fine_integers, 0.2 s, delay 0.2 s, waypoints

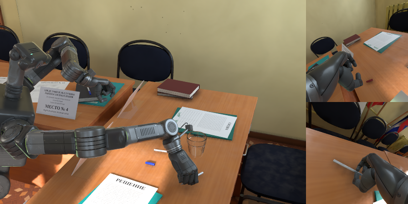R 657 -491 16, 2 1 -100, 25 -97 0, 0, tips 18 36 106, 19 54 108, 7 44 64, -10 42 58, -22 41 53. L 510 -4 174, 27 -24 -93, -86 -50 -12, 11, tips 17 -28 106, 17 -66 108, 6 -43 74, -10 -40 66, -21 -39 59. Camera 161 -1347 865, 35 82 -46, 92 -40 -1
65672,-49061,1588,-31107,-3958,-380,0,1757,3638,10624,1879,5407,10793,667,4439,6442,-1028,4179,5766,-2161,4097,5254,50956,-372,17386,26053,-15301,5569,1131,1729,-2826,10632,1733,-6602,10780,639,-4312,7379,-984,-3999,6609,-2143,-3921,5942

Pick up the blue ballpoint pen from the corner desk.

64795,-46797,7401,-31195,-3834,-406,1,1857,4438,10224,2079,4707,10393,668,4541,6320,-1028,4279,5566,-2161,4196,5156,52619,-2376,19157,25514,-12481,5633,1174,1707,-2864,10670,1743,-6581,10807,636,-4326,7348,-989,-4009,6569,-2102,-3934,5908
